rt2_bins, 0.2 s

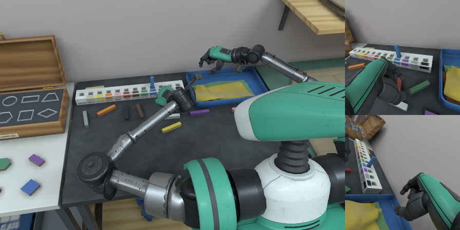R 724 29 904, 31 36 -88, 56 68 48, 17, tips 15 24 124, 15 69 126, 6 43 74, -10 40 66, -21 39 59. L 599 188 852, 36 -31 -88, -79 -61 -11, 14, tips 15 -26 125, 15 -68 125, 6 -43 74, -10 -41 66, -21 -39 60. Base. Camera -183 343 1593, 69 -13 -72, -18 -98 1

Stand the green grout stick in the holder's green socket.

0 128 128 128 128 128 128 210 128 128 128 128 128 128 128 128 128 128 128 128 128 128 128 126 126 125 118 133 138 217 128 128 128 128 128 128 128 128 128 128 128 128 128 128 128 128 128 128
